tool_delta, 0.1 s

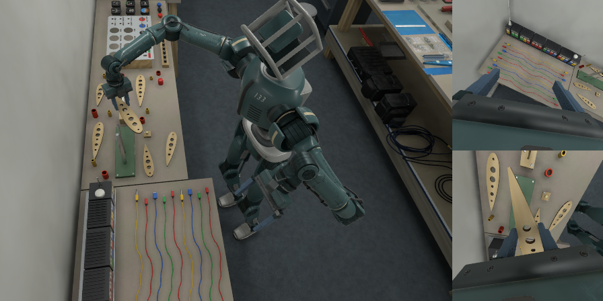R -344 1085 979, 6 100 -8, 82 0 58, 42. L 156 849 398, -61 74 -28, -42 0 91, 110. Base. Camera 1357, 9 81 58, 99 -11 0

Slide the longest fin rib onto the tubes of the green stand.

R500490504503500519487 L500500500 B500500500
